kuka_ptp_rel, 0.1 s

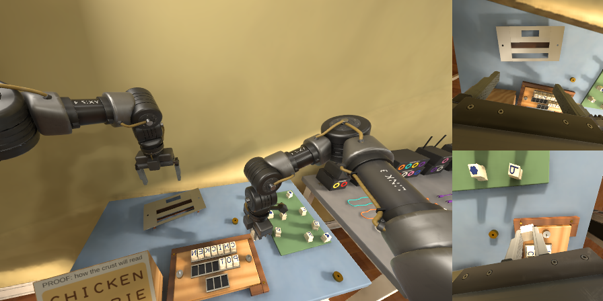R joints 99 24 -114 124 -71 -5 87, 420 -179 99, 2 -3 -100, -98 -18 -2, 21. L joints 116 10 -117 77 -75 29 155, 597 140 264, 0 0 -100, 0 -100 0, 110. Torso joints 802. Base. Camera 138 -16 659, 83 -16 -54, -19 -98 0

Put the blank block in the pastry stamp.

R: PTP_REL {A1 0.86, A2 -5.11, A3 -0.87, A4 -0.24, A5 1.55, A6 0.24, A7 6.24}
R: GRIP(0.0)
L: PTP_REL {A1 -0.03, A2 0.16, A3 0.06, A4 0.23, A5 0.05, A6 -0.13, A7 0.10}
